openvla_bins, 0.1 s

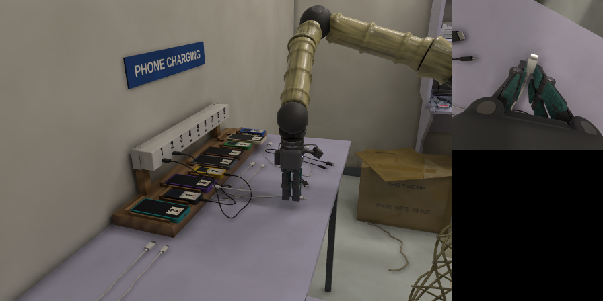R 194 126 1060, 5 93 36, -31 36 -88, 15. Base. Camera 1356, -5 -93 -36

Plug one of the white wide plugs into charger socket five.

122 114 130 129 152 137 0 128 128 128
